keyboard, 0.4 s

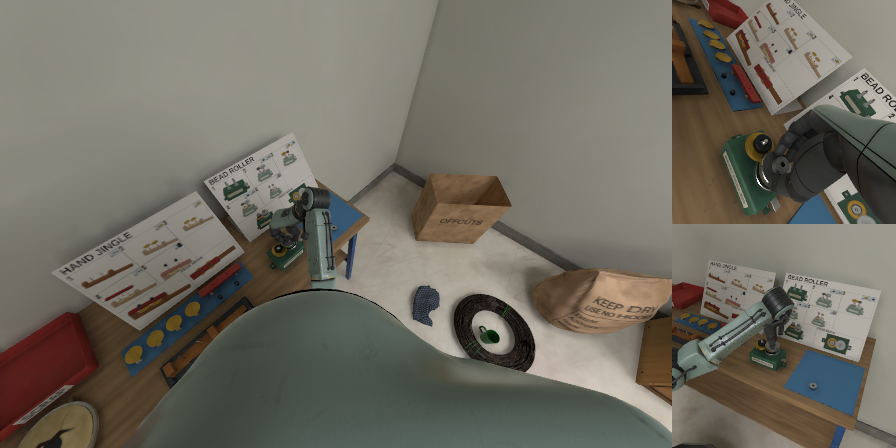R -184 736 442, 0 100 0, -98 0 20, 28, tips 20 33 149, 30 80 150, 8 80 149, -13 48 80. Camera 841, 0 82 57, 100 0 0

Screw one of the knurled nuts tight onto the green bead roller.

> x9 thumb 0 4 0 index 1 -5 0 middle 0 -4 0
